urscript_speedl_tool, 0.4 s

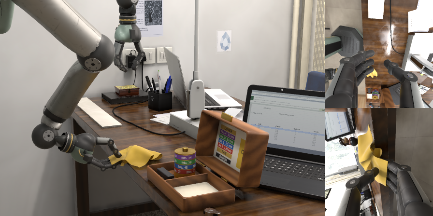R -148 523 1463, 84 41 36, -38 91 -15, 0, tips 0 -8 144, 23 6 146, 0 9 146, -23 8 146. L -119 274 1709, 0 100 0, 92 0 38, 22, tips 0 21 145, 23 -19 147, 0 -19 146, -23 -19 146. Base. Camera 529, 0 24 97, 100 0 0

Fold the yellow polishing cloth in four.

speedl(in_tool([-0.001, -0.063, -0.024, -0.27, -0.01, 0.00]), a=5) # right
rq_move(255) # right
set_thumb([0.000, 0.000, 0.000]) # right
set_index([0.000, 0.000, 0.000]) # right
set_middle([0.000, 0.000, 0.000]) # right
set_ring([0.000, 0.000, 0.000]) # right
speedl(in_tool([0.000, 0.000, 0.000, 0.00, 0.00, 0.00]), a=5) # left
rq_move(210) # left
set_thumb([0.000, 0.000, 0.000]) # left
set_index([0.000, 0.000, 0.000]) # left
set_middle([0.000, 0.000, 0.000]) # left
set_ring([0.000, 0.000, 0.000]) # left
set_base([0.000, 0.000, 0.000])
